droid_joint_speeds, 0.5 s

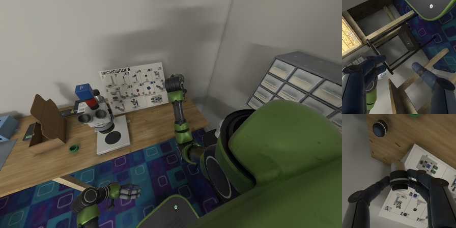R joints 18 26 117 -32 -78 -124, 650 -462 928, 64 -19 -75, -16 92 -37, 29, tips 0 -24 145, 12 23 147, -12 21 147. L joints -4 -14 114 37 -90 -133, 319 20 642, -43 -81 -40, 67 1 -75, 51, tips 0 34 146, 12 -33 147, -12 -33 147. Torso joints 395. Base. Camera 97 -48 1400, 55 -40 -73, -59 -81 0

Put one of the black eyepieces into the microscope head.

[-0.66, -0.43, 0.49, -0.83, 0.24, 0.09, 0.89, 0.000, 0.000, 0.000, 0.000, 0.000, 0.000, 0.000, 0.000, 0.000, 0.00, 0.00, 0.00, 0.00, 0.00, 0.00, 0.60, 0.000, 0.000, 0.000, 0.000, 0.000, 0.000, 0.000, 0.000, 0.000, 0.000, 0.000, 0.000, 0.000]
